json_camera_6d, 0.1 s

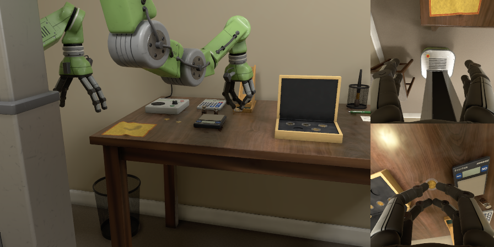R 191 -69 1193, 11 90 42, -83 -15 53, 13, tips 18 -14 146, 18 15 146, -18 7 144, -18 -7 144. L -323 -55 1038, 2 96 28, 96 6 -28, 126, tips 18 74 147, 18 -74 147, -18 -74 147, -18 74 147. Camera 1113, -2 -96 -28
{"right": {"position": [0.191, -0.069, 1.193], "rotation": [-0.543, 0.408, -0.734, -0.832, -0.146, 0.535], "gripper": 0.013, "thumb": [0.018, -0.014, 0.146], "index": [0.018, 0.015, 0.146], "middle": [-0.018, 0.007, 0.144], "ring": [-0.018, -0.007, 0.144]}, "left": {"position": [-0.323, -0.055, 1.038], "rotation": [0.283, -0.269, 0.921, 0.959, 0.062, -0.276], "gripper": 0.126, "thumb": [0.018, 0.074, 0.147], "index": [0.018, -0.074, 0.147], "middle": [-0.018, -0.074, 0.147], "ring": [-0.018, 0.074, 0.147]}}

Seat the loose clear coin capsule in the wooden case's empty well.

{"right": {"position": [0.243, -0.069, 1.186], "rotation": [-0.576, 0.410, -0.708, -0.807, -0.148, 0.571], "gripper": 0.000, "thumb": [0.018, -0.008, 0.144], "index": [0.018, 0.007, 0.143], "middle": [-0.018, 0.006, 0.144], "ring": [-0.018, -0.007, 0.143]}, "left": {"position": [-0.323, -0.055, 1.039], "rotation": [0.283, -0.269, 0.921, 0.959, 0.062, -0.276], "gripper": 0.126, "thumb": [0.018, 0.074, 0.147], "index": [0.018, -0.074, 0.147], "middle": [-0.018, -0.074, 0.147], "ring": [-0.018, 0.074, 0.147]}}
